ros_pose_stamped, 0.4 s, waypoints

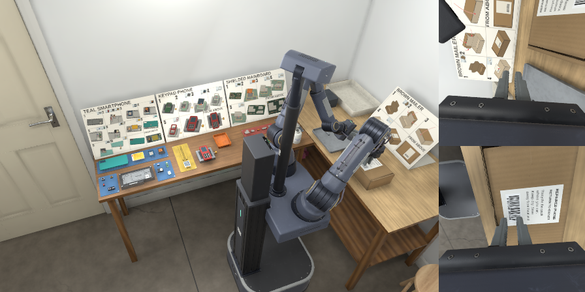R 504 10 112, 0 2 -100, 100 -1 0, 16. L 527 171 177, 86 0 -51, -51 0 -86, 10. Base. Camera -626 -873 1423, 23 68 -70, 94 -33 -1
right_pose: {position: {x: 0.5042, y: 0.0098, z: 0.1120}, orientation: {x: -0.712, y: -0.702, z: -0.007, w: 0.004}}
right_gripper: {position: 0.0157}
left_pose: {position: {x: 0.5273, y: 0.1707, z: 0.1765}, orientation: {x: -0.613, y: 0.614, z: -0.352, w: 0.351}}
left_gripper: {position: 0.0100}
base: {forward: 0.0000, left: 0.0000, turn_left: 0.000}

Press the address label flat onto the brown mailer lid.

right_pose: {position: {x: 0.4940, y: -0.0659, z: 0.1662}, orientation: {x: -0.739, y: -0.672, z: -0.034, w: 0.030}}
right_gripper: {position: 0.0712}
left_pose: {position: {x: 0.5335, y: 0.1836, z: 0.2135}, orientation: {x: -0.613, y: 0.615, z: -0.352, w: 0.351}}
left_gripper: {position: 0.0655}
base: {forward: 0.0005, left: 0.0000, turn_left: 0.000}
